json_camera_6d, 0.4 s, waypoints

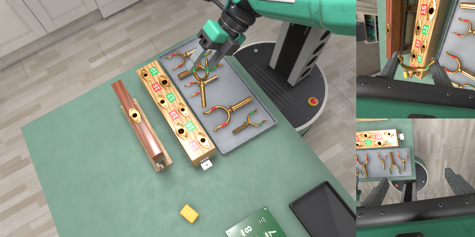R -135 -391 680, 11 40 91, -59 -71 38, 110. L 56 -134 743, -51 61 61, 72 -8 69, 60. Camera 844, -11 -40 -91
{"right": {"position": [-0.135, -0.391, 0.680], "rotation": [-0.797, 0.583, -0.159, -0.594, -0.709, 0.381], "gripper": 0.110}, "left": {"position": [0.056, -0.134, 0.743], "rotation": [-0.470, -0.785, 0.404, 0.723, -0.080, 0.686], "gripper": 0.060}}

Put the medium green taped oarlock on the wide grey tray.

{"right": {"position": [-0.135, -0.391, 0.680], "rotation": [-0.797, 0.582, -0.160, -0.594, -0.709, 0.380], "gripper": 0.110}, "left": {"position": [0.115, -0.140, 0.792], "rotation": [-0.007, -0.739, 0.674, 0.896, 0.295, 0.333], "gripper": 0.050}}
